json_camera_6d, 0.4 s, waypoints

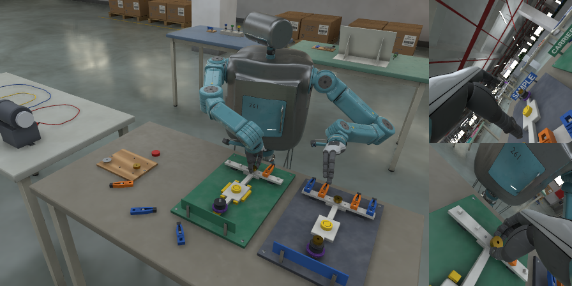R 148 93 1219, -3 86 50, 49 -43 76, 23, tips 15 28 125, 24 66 126, 7 66 126. L 370 114 1034, -15 96 -24, 38 28 88, 96, tips 15 12 123, 21 -106 124, 4 -106 125. Base. Camera 748, 2 -86 -51
{"right": {"position": [0.148, 0.093, 1.219], "rotation": [-0.870, -0.266, 0.416, 0.493, -0.426, 0.759], "gripper": 0.023, "thumb": [0.015, 0.028, 0.125], "index": [0.024, 0.066, 0.126], "middle": [0.007, 0.066, 0.126]}, "left": {"position": [0.370, 0.114, 1.034], "rotation": [-0.914, -0.042, 0.402, 0.376, 0.278, 0.884], "gripper": 0.096, "thumb": [0.015, 0.012, 0.123], "index": [0.021, -0.106, 0.124], "middle": [0.004, -0.106, 0.125]}, "base": [0.000, 0.000, 0.000]}

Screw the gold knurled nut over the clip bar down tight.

{"right": {"position": [0.148, 0.094, 1.219], "rotation": [-0.547, -0.431, 0.718, 0.836, -0.251, 0.487], "gripper": 0.004, "thumb": [0.016, 0.043, 0.120], "index": [0.023, 0.057, 0.123], "middle": [0.006, 0.057, 0.123]}, "left": {"position": [0.370, 0.113, 1.034], "rotation": [-0.914, -0.042, 0.402, 0.376, 0.278, 0.884], "gripper": 0.096, "thumb": [0.015, 0.012, 0.123], "index": [0.021, -0.106, 0.124], "middle": [0.004, -0.106, 0.125]}, "base": [0.000, 0.000, 0.000]}
